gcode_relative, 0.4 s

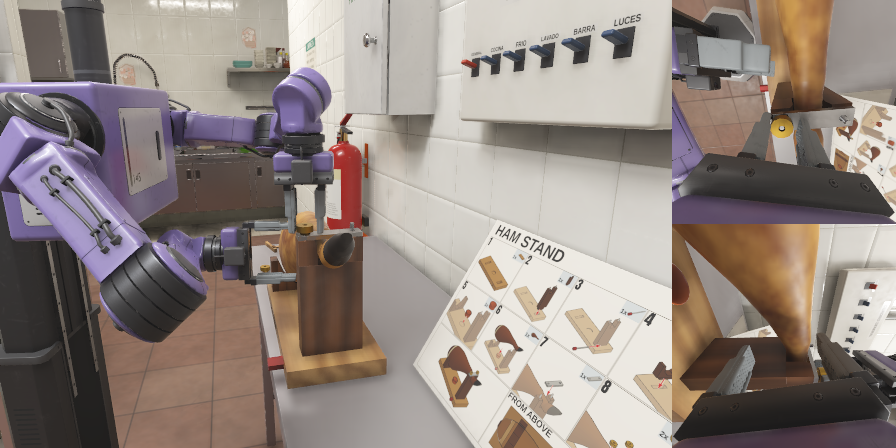R 396 -56 207, 100 2 -1, 0 16 99, 87. L 433 -126 277, 0 0 -100, 100 -7 0, 37. Base. Camera 460 -861 469, 3 97 -25, 100 -3 -1

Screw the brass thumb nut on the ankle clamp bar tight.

T2 G91 G1 X-0.4 Y-0.5 Z-0.1 A-0.1 B-0.1 C9.9 S36.7
